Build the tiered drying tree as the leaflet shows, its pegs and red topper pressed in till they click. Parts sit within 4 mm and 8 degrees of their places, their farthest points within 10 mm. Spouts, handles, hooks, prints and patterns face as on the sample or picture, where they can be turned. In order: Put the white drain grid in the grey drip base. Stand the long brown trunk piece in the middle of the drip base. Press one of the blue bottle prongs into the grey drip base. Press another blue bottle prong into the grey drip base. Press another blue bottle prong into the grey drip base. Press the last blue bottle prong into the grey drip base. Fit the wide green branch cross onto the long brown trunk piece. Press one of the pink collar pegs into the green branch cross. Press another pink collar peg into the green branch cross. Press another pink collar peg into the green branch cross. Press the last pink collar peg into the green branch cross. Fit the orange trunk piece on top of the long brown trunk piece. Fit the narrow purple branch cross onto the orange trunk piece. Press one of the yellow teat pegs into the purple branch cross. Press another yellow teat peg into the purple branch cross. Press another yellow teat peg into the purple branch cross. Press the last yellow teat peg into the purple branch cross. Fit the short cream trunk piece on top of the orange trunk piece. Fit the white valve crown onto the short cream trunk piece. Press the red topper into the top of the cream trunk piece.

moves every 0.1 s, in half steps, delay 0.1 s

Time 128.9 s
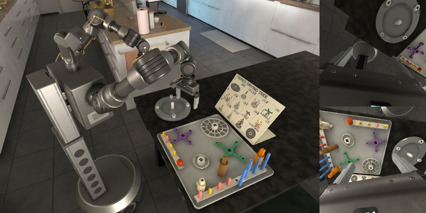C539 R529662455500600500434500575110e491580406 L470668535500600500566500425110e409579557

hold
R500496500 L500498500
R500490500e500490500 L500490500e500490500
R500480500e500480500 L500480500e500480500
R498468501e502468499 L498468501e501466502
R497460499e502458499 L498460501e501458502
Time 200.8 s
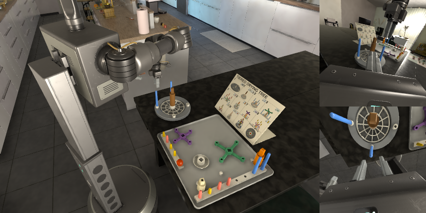C539 R488678528500600500533500405038e523584486 L458689567588499453453500412000e353654564

R551416455
R559428449
R572446440
R582458431
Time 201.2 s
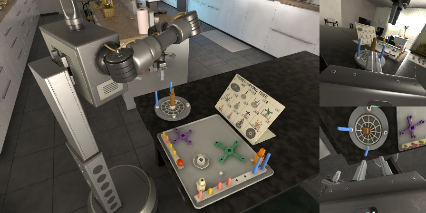C539 R498660519500600500532500405038e534566473 L458689567588499453453500412000e353654564

R590476426
R593488422500500500500e560484404
R594502420
R594512420
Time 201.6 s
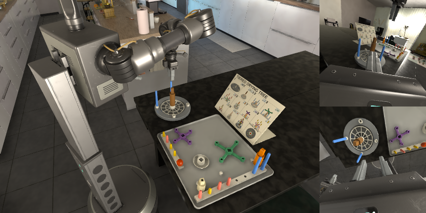C539 R515656505500600500533500405038e546563455 L458689567588500453453500412000e353653564

R592518420
R592520418
R591520417e532510400
R588522416e526508400
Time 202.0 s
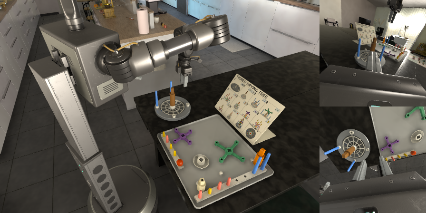C539 R530658492500600500533500405038e552565441 L458689567588500453453500412000e353653564

R588520414
R585520413
R585518413
R584520411
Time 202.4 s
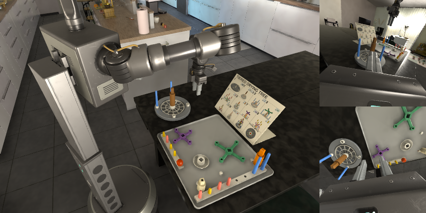C539 R547662476500600500533500405038e556567422 L458689567588500453453500412000e353654564

R583520409
R581520408
R578520407
R576520406
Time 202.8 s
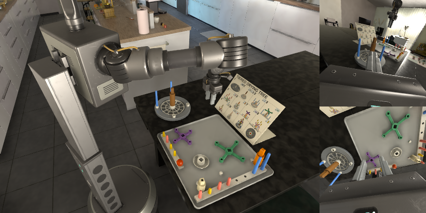C539 R564667457500600500533500405038e557572400 L458689567588500453453500412000e353654564

R574520402
R574520402
R571520401
R571520401
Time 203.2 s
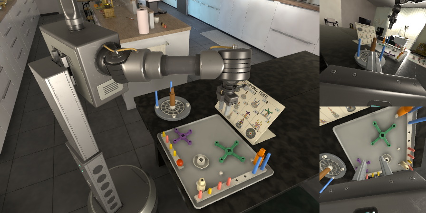C539 R578671438500600500533500405038e554575388 L458689567588500453453500412000e353654564

R571520399
R571520399
R571522399
R569526400
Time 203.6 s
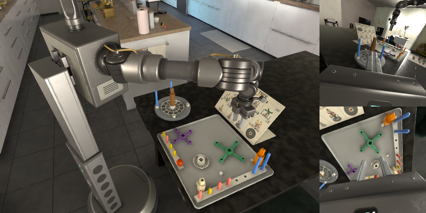C539 R590674422500600500533500405038e553577382 L458689567588500453453500412000e353654564

R568532402
R567538405e502542510
R562550414
R551560425
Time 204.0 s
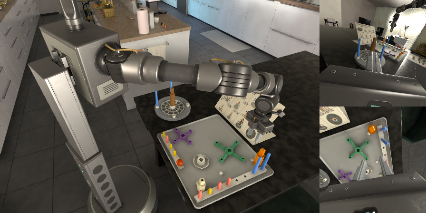C539 R603680403500600500533500405038e553582381 L458689567588500453453500412000e353654564

R534562451
R518554475
R506534493
hold
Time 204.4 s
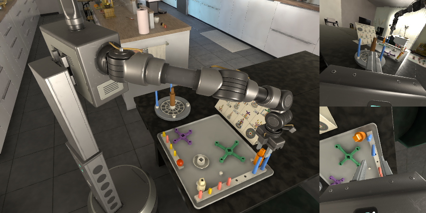C539 R610691392500600500533500405038e554592388 L458689567588500453453500412000e353653564

hold
hold
hold
hold
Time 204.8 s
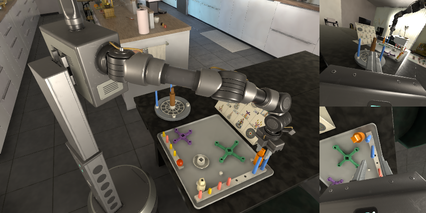C539 R610692392500600500533500405038e554594389 L458689567588500453453500412000e353653564

R501500502
hold
hold
hold
R500522500
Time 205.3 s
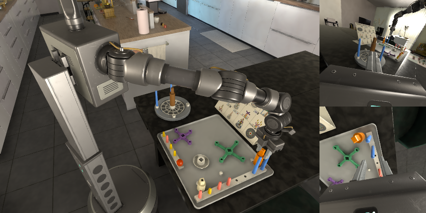C539 R611692392500600500533500405038e554594389 L458689567588500453453500412000e353653564

R500544500
R498564501
R500566500
R500558500
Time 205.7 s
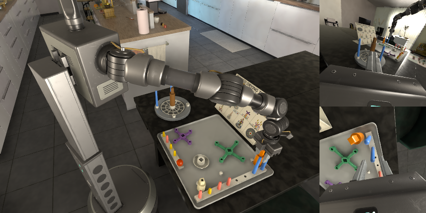C539 R611701392500600500533500405038e554599393 L458689567588500453453500412000e353653564

R500542500
R500522500
hold
hold
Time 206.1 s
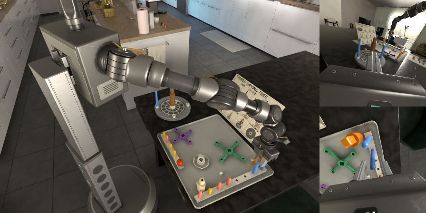C539 R611708392500600500533500405038e553608398 L458689567588500453453500412000e353653564

R500500500500500500462
hold
hold
hold
hold
